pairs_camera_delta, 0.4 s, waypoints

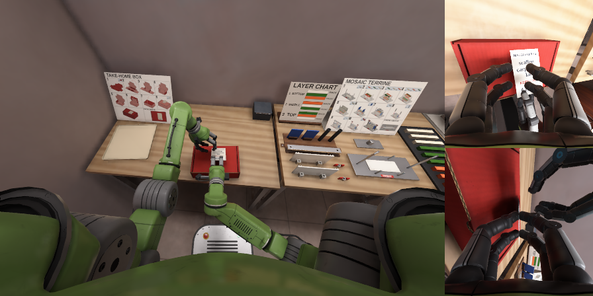R -24 60 738, 0 -54 84, 0 -84 -54, 0, tips 19 -5 146, 18 6 146, -18 5 146, -18 -6 146. L -64 -7 755, 37 50 78, 93 -20 -31, 21, tips 19 19 147, 18 -19 147, -18 -19 147, -18 19 147. Base. Head 0 57. Camera 784, 0 -54 -84

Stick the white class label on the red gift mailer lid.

R: position x=+0 y=+19 z=+16 rotation rx=-5.5 ry=+0.0 rz=+0.0 thumb thumb_x=+0 thumb_y=+8 thumb_z=-4 index index_x=+0 index_y=-13 index_z=-6 middle middle_x=+0 middle_y=-11 middle_z=-5 ring ring_x=+0 ring_y=+11 ring_z=-5 | L: position x=+46 y=+15 z=+24 rotation rx=+0.2 ry=+0.1 rz=-0.2 grip=+1 thumb thumb_x=+0 thumb_y=+0 thumb_z=+0 index index_x=+0 index_y=+0 index_z=+0 middle middle_x=+0 middle_y=+1 middle_z=+0 ring ring_x=+0 ring_y=+0 ring_z=+0 | base forward=+0 left=+0 turn_left=+0.0
